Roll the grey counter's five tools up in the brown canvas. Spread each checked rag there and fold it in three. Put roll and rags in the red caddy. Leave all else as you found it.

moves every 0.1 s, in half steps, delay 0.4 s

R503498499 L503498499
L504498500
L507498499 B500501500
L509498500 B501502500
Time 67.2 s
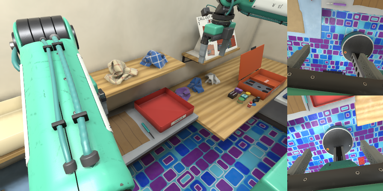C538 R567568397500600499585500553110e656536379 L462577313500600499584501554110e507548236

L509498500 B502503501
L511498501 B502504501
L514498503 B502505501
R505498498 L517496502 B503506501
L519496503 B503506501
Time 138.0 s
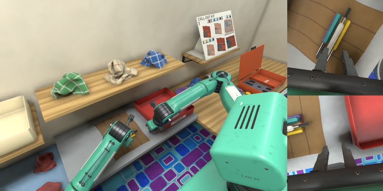C538 R512679398482594529584500554030e601615428 L471677383493587548579534449030e425672291

R486502488 L495498479499468486500e493496487
R484502487500498500500 L496500482497468489500e483480489
R484502487 L495502484496468491500e481474492
R486502488 L496506486497466492500e486478497
R487502491 L496506486497464494500e486480497
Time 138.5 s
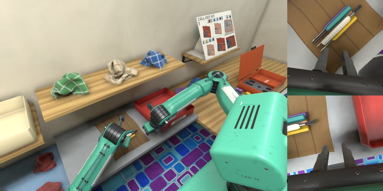C538 R508680394482594529584500554030e594616428 L469677376497590544596515477030e426676286

R489502492 L499506486497466494500e488476501
R491502491 L499506488497466494500e487472502
R493500492 L498506487497464494500e485466503
R494500494 L497506485497464494500e483462502
R496500495 L497506485497466494500e486466501
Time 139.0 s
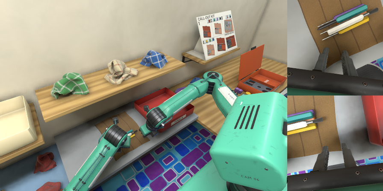C538 R504681392482594529584500555030e590616427 L468679373491591540600507506030e422671285

R496500495 L498506487497468496500e487470502
L499504488497472496500e492470507
L501502489497478496500e491472504
R502498496 L499502493497486496500e495484502
L500500496499492497500
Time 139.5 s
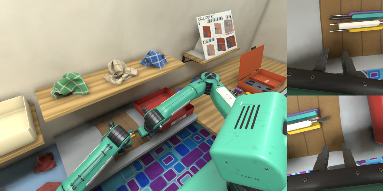C538 R501682390482594529584500555030e587616426 L467681369484593534592502539030e418662285

hold
L503498499
hold
hold
R500500500 L501500498
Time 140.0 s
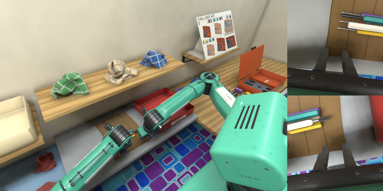C538 R501682390482594529584500555030e586617426 L466682367481594529583500555030e416656286

R500504500 L501502498
R501510498 L502508501
R501516498 L501514503
R500520500500498500500 L501518503
R499522502 L501520503
R499520502 L501520503
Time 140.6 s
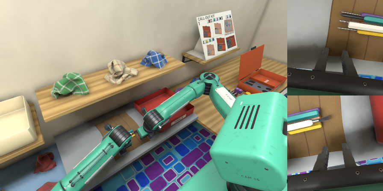C538 R501683390481594529584500555030e586617426 L466683367481594529583500555030e416657286

R500516500 L502516501
R503510499 L502508501
R503504499 L502502501
hold
hold
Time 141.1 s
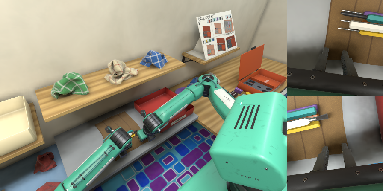C538 R500689390481594528583500555030e585621426 L466689368481594529584500555030e417660285

hold
R500500500 L501500498
R500502500 L500502500
R500502500 L500504500
R500502500 L500504500
R500504500
R502504501
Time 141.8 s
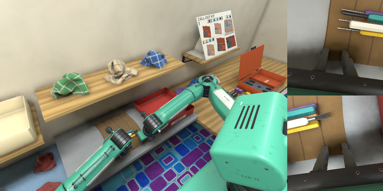C538 R500690390481594528583500555030e585621426 L466689369481594529584500555030e417660285

R502504501 L500506500
hold
R500504500500500500496 L500504500500500500496
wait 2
R502504501
R502504501500500500495 L500506500500500500495
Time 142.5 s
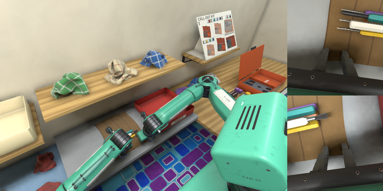C538 R500691391481594529583500556030e585622426 L466689369481594529584500555030e417660285

hold
L501504498
hold
R502504501501500498495 L500504500498500499495
hold
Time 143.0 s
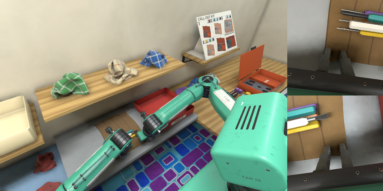C538 R500691391481594528583500556021e585622426 L466689369481594529584500555022e417660285

hold
L500506500
R503504499500502500492 L500506500499500502492
R503504499500502500492 L501504498499500502492
R502504501500500500495 L499504497500500500495
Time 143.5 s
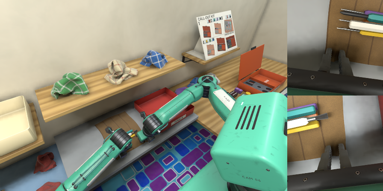C538 R500691391481594529583500556016e585622426 L466689369482594529584500555017e417660285

hold
L497506496
hold
hold
hold
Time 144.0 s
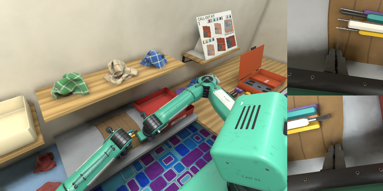C538 R499691390480594529583501556002e585622426 L467689369482594529584499554002e417660285

R505506503
hold
hold
hold
hold
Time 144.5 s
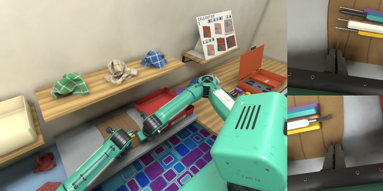C538 R499691390480594528583501556002e585622426 L467689369482594530584499554002e417660285

hold
hold
hold
R506504501 L496504498
R506500501 L496500498
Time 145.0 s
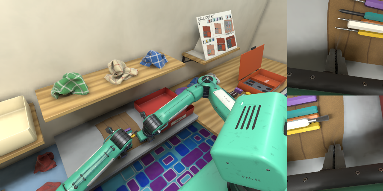C538 R499691390480594528583501556002e585622426 L467689369482594530584499554002e417660285

R504492502 L498494499
R502484501 L499486502499498502490
R500476500 L497476505
R498472504 L496472507
R495472509 L494472511
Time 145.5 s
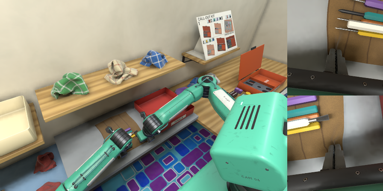C538 R499690390480594528583501556002e585622426 L467689369482594529584499554002e417660286

R493474512 L493474514
R492474516 L492474516
R489476517 L489476517
R488478519 L489480517
R488480519 L488482519
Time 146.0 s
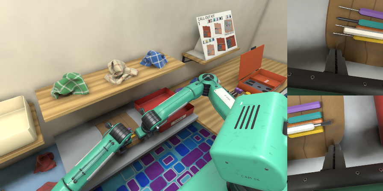C538 R497684392481594529583500555002e585618426 L465683372481594529584500555002e417657289

R490482519 L487482520
R490486519 L489486521
R490490519 L490490519
R492492516 L490490515
R494492511 L494492508
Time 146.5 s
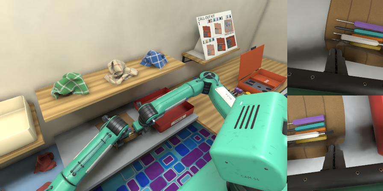C538 R494678398481594529583500555002e585615426 L462677378481594528583500555002e418654292

R497494505 L498496504
hold
hold
hold
hold
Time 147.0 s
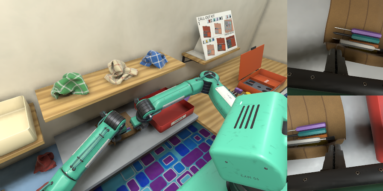C538 R491676402481594529583500555002e585614426 L459676382481594529583500555002e418653294

hold
hold
hold
L500498500
R499500502 L499500502
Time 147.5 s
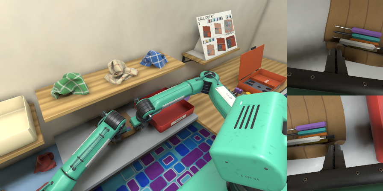C538 R491676402481594529583500555002e585614426 L459676382481594529583500555002e418653294

R496502507 L496500507
R494502511 L493502510
R493504514 L491504513
R489504517 L489506517
R488506519 L488506519
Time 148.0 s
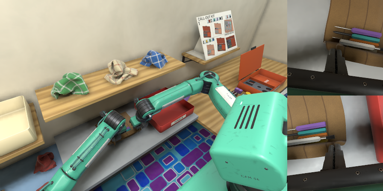C538 R491677402481594529583500555002e585615426 L459676382481594528583500555002e418653294

R490506519 L488506519
R490508519500500500500 L488506519
R489508517 L488506519
R489510517 L489508517e502496505
R491510518 L490510515
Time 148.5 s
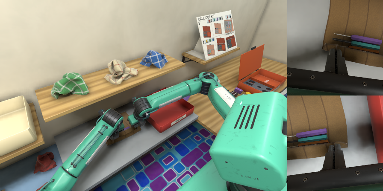C538 R488678407481594529583500555002e584616426 L456678387481594528584500555002e419653296

R491510518 L490510515
R492510516498500499500 L489512517498500499500
R492512516496500498500 L490512515496500498500
R490512515495502497500 L491514513495500497500
R491514513494500494500 L491514513493500496500
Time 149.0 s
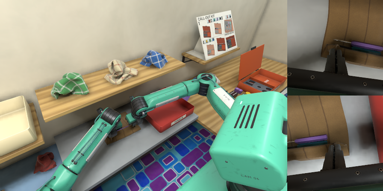C538 R484682413481594528583500555002e582618425 L452681393481594528583500555002e420653298

R492514511492500494500 L491512513494500494500
R494510511493500496500 L493510510494500494500
R495506509495500497500 L496510507495500497500
R499504506 L497504505
R501502503498500499500 L497502501498500499500
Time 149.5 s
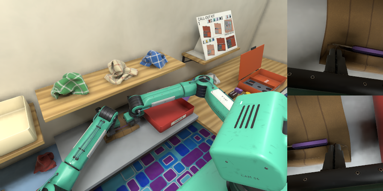C538 R481686417485596523584500555002e579621425 L449685397485596523584500555002e422654301

hold
hold
hold
hold
hold
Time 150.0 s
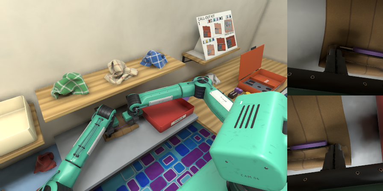C538 R480687419486597520583500555002e578622424 L448686399487597520584500555002e423654303

hold
hold
hold
hold
hold
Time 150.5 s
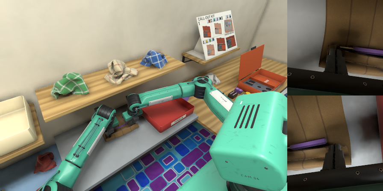C538 R480687419486597520583500555002e578622424 L448686399487597520584500555002e423654302

hold
hold
hold
hold
hold
hold
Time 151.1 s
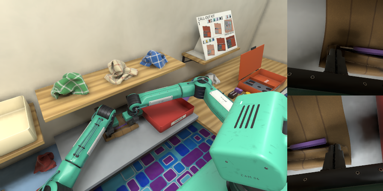C538 R480687419486597520583500555002e578622424 L448686399487597520584500555002e423654302

hold
hold
hold
hold
hold
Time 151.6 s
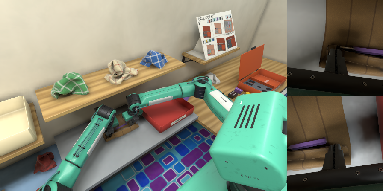C538 R480687419486597520583500555002e578622424 L448686399487597520584500555002e423654302

hold
hold
hold
R501500498501500498520 L500500500499500502520
hold
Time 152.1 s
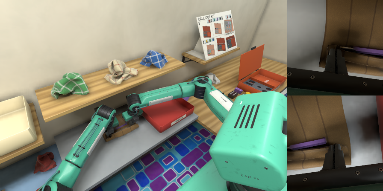C538 R480687419486597520583500555002e578622424 L448686399487597520584500555002e423654302

R501498498
hold
hold
hold
hold
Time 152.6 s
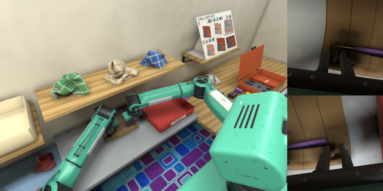C538 R480688419487597520583499555022e578622424 L448687399486597520584501555022e423654303

hold
hold
hold
R501496498501500503500 L501496498502500501500
R503494499503500504500 L501494498504500502500
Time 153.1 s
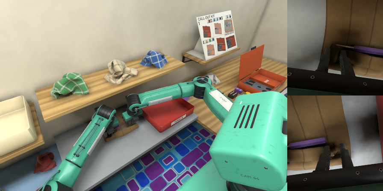C538 R480687419487597520583499555022e578622424 L448687399486597520584501555022e423654303

R503490499507500504500 L501490498507500504500
R502484501510500507500 L501484498511500506500
R501480503515500510500 L500480500514500507500
R501478503517500511500 L500476500517500511500
R500478500515500510500 L498478499515500510500
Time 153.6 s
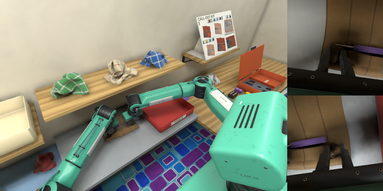C538 R480687419485596523583500555022e578621425 L448686399485596523584500555022e422654302

R500482500511500508500 L498482499512500507500
R502488501508500506500 L500488500509500505500
hold
hold
hold
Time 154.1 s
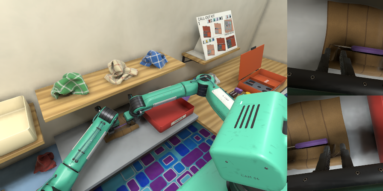C538 R480681419476591535583500555022e581618425 L447680399477591535584499555022e420653298

R501498498502500501495 L501498498502500501495
R501498498505500503500 L501498498504500505500
R502498496512500507500 L502500496511500508500
R501500494518500509500 L502502496517500511500
R501502494520502513500 L500504496520498513500e494508481
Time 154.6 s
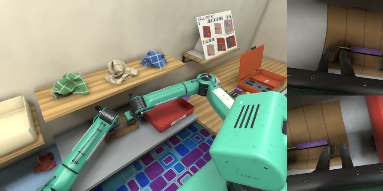C538 R480681419475590536583501555022e582618425 L447680399476590537584499555019e420653298

R501502494524502515500 L502504496521498516500
R501500494522500514500 L502502496521500516500
R501498494519500512500 L502502496519500512500
R500500496512500507500 L504500497511500508500
R499500497505500503500 L502500496506500506500
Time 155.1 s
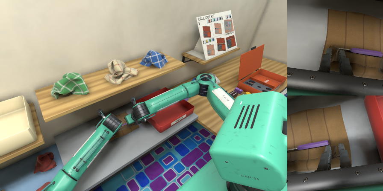C538 R480682419468581549584500555017e582618425 L447681398468581549583500555017e419655294

hold
hold
R504498497
hold
hold
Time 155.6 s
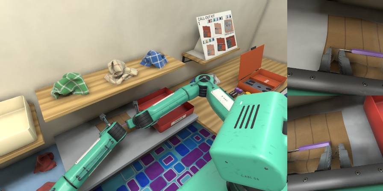C538 R480682418463572558584499554017e581620425 L448681398461572558583500555017e418658290

hold
R500500500 L503500499
R500504500 L503502499
R502508501 L503504499
R502510501502498501500 L501508498
R502512501 L501510498501502498500
R502510501499500502500 L503508499
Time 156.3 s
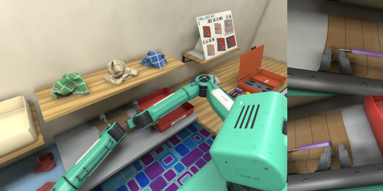C538 R480682418463572558584499555017e581620425 L448682398461572558583500555017e418658290

R500506500 L503504499
L503502499
R503502499
L501500498
hold
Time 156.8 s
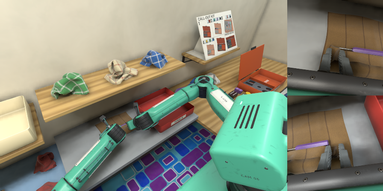C538 R480685418462572558583500555017e581622425 L448684398462572558584500555017e418659289

hold
hold
hold
hold
hold
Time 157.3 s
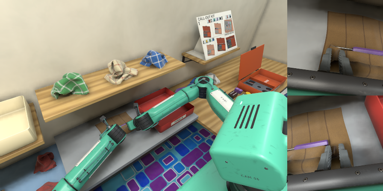C538 R480686418462572558584500555017e581622425 L448685398462572558584500555017e418660289

hold
R503498499500500500483 L501498498500500500491
L501498498500500500491
L503498499500500500495
hold
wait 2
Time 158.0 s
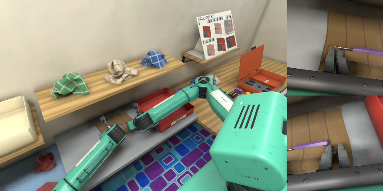C538 R480686418462572558583500555002e582622425 L448685398462572558584500555006e418660289

hold
hold
hold
hold
hold
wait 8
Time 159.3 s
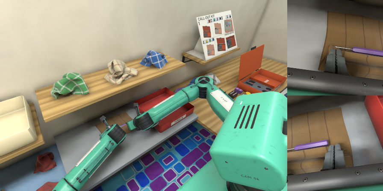C538 R480686418461572558583500555002e582622425 L448685398462572558584499555002e418660289

hold
R502496501
R502496501498500499500 L500496500498500499500
R499494502496500495500 L499494502495500497500
R498490504494500494500 L498492504491498495500
R497490505490500493500 L494490506489498494500
R496490507487500491500 L493490510488500493500
R494492511485500490500 L494492511486500493500
R494494511485500490500 L494494511484500492500
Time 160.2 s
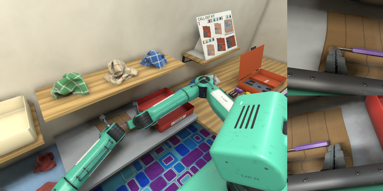C538 R479685419463574556583500555002e581621425 L447684399464575555583500555002e419659291

R494498511485500490500 L492496511485500490500
R493500512485500490500e490496497 L492498511485500490500
R493502512484500492500e490498497 L492502511485500490500
R493502512484500492500 L493504512485500490500
R496506512487500491500 L494504511486500493500e509486525
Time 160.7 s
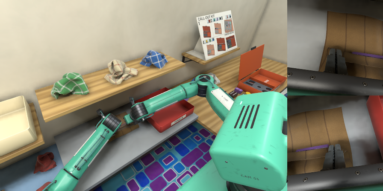C538 R477684422471585545583500555002e580619425 L445683402470585544583500555002e420655296

R497508510487500491500 L493506510486500493500
R496506507489500492500 L496506507489500492500
R497504505492500494500 L497504505492500494500
R498502504496500495500 L499502502495500497500
L500500500
